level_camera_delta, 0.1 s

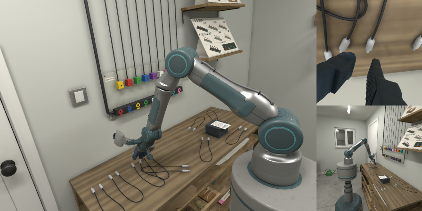R -187 641 925, -46 78 41, -86 -28 -44, 21. Base. Camera 716, -3 35 94, 100 9 0

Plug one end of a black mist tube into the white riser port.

R516501511500505498500 B500500500
